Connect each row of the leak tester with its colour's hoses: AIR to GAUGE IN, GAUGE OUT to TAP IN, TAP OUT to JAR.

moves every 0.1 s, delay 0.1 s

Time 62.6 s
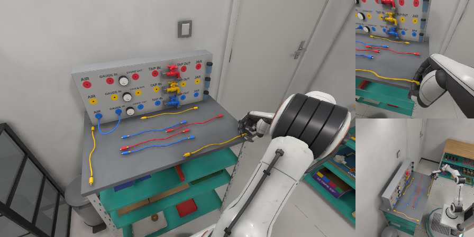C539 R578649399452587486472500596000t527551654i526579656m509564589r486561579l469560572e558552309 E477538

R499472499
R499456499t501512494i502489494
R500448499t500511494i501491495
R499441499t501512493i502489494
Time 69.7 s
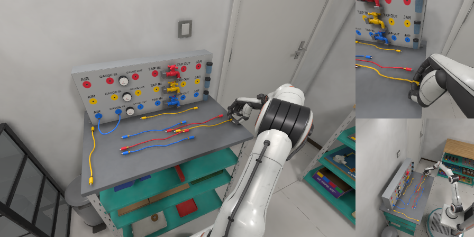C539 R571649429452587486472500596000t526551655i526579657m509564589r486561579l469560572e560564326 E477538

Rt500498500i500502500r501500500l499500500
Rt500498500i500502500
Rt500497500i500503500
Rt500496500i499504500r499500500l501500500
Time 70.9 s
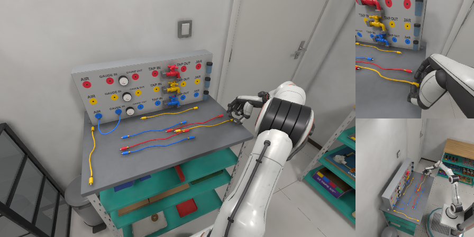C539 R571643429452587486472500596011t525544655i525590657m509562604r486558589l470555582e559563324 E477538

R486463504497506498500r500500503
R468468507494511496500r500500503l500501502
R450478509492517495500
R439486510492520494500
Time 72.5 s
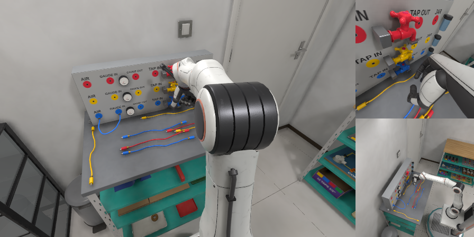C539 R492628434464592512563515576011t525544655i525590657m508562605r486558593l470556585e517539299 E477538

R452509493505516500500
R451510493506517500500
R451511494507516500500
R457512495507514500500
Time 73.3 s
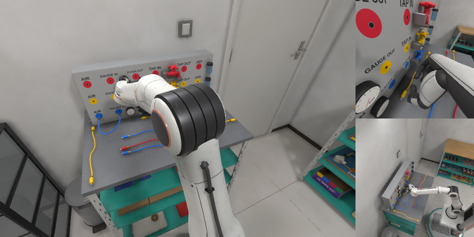C539 R459638431475589539588504548011t525544655i525590657m508562605r486558593l470556585e502544304 E477538

R498503500
hold
R501499499
hold
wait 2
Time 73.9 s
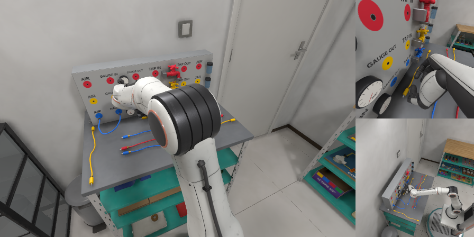C539 R459639431474588539587504548011t525544655i525590657m508562605r486558593l470556585e501544305 E477538

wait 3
R502499499
hold
hold
R500499501
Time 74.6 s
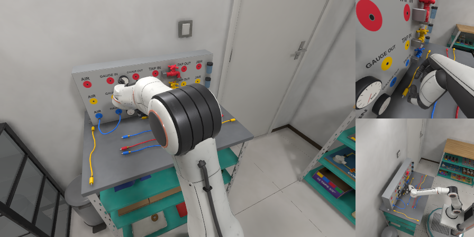C539 R459639431474588539587504548011t525544655i525590657m508562605r486558593l470556585e501544305 E477538

R497504509
R494509518499499500500
R493512522499498500500
R493510521
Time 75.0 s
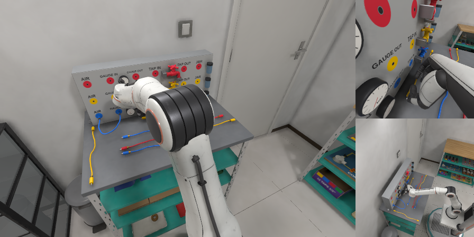C539 R456643437474589538587505549011t525544655i525590657m508562605r486558593l470556585e498548310 E477538

R496510514
R498510507
R500509502
R501507500
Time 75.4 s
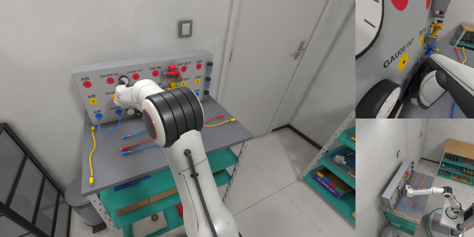C539 R455648441474589538587505550011t525544655i525590657m508562605r486558593l470556585e496551315 E477538

R501503499
hold
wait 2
R501500500
R501501500
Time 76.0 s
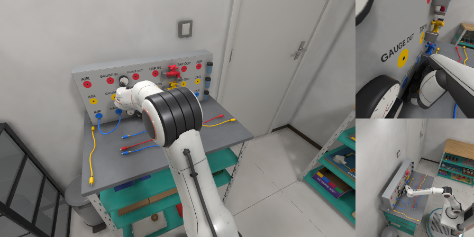C539 R455649441473589538587505550011t525544655i525590657m508562605r486558593l470556585e496551315 E477538

R501502499
R501503499
R502503495
R505503487t499500500i499500500
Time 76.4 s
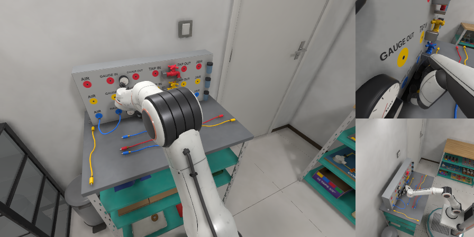C539 R455649441473588538587505550011t525543655i525590657m508562605r486558593l470556585e496551315 E477538

R509503479i499500500
R511503474
R512503472
R512503471t499500500i499501501
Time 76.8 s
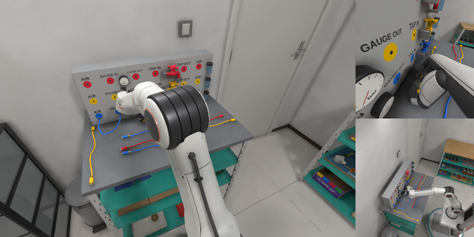C539 R458649433473588539587504550010t525544655i525589656m508562605r486558593l470556585e499546308 E477538

R510503476
hold
hold
Ri499501501
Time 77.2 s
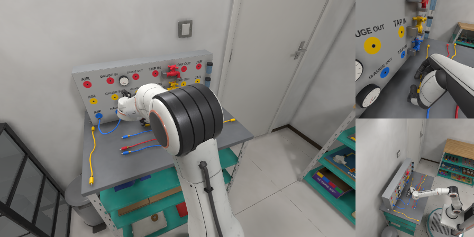C539 R461649426473588539587504550010t524544655i525589656m508562605r486558593l470556585e502544304 E477538

hold
R500501499i498502502
R500496501
R500487500
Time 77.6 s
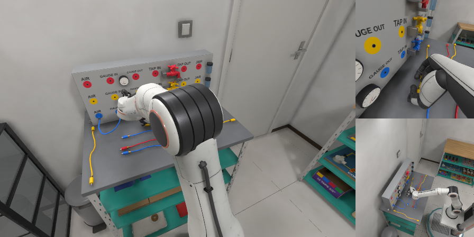C539 R461649426474589538587504550010t524544655i525589656m508562605r486558593l470556585e502544304 E477538

R501477498i499501500
R503469496499497500500i500499499
R504466497497492500500
R505470500495485501500
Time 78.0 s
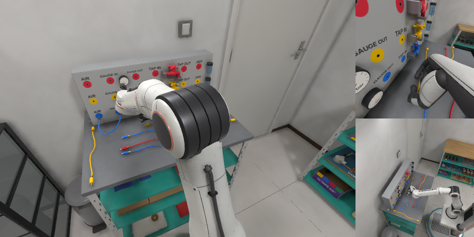C539 R462639425473589536585505552011t524544655i524591657m508562605r486558593l470556585e506541299 E477538

R506480502494477502500
R506489503494474502500
R505493502495474502500
R503495500497476501500
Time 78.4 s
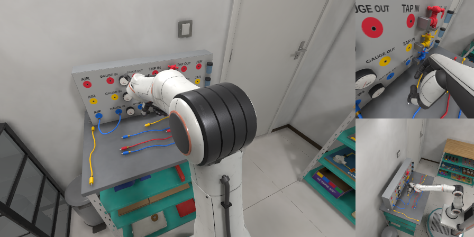C539 R463632425462591518563512576011t524544655i524590657m508562605r486558593l470556585e512539296 E477538

R503497499499478501500
R503499498499479502500
R503501498500480502500
R502502498501481502500
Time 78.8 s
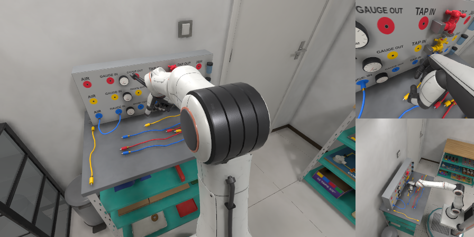C539 R463631424457590502535515593011t524544655i524590657m508562605r486558593l470556585e515539296 E477538

R501503496501482502500
R501504496502482502500
R501505496502482502500
R501506495502482503500
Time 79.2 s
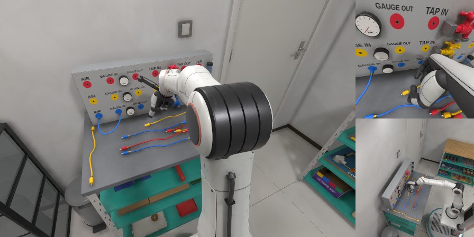C539 R464632423457590492508512599011t524544655i524590657m508562605r486558593l470556585e516540299 E477538

R502507494503481504500
R502508494504482504500
R502509494504483504500
R502509494504485504500
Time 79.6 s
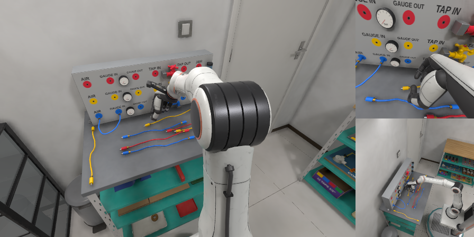C539 R464635421456589485481507598011t524544655i524590657m508562605r486558593l470556585e518541303 E477538

R503508495504488505500
R502510496502491504500
R501510497501494502500
R500508498501497501500
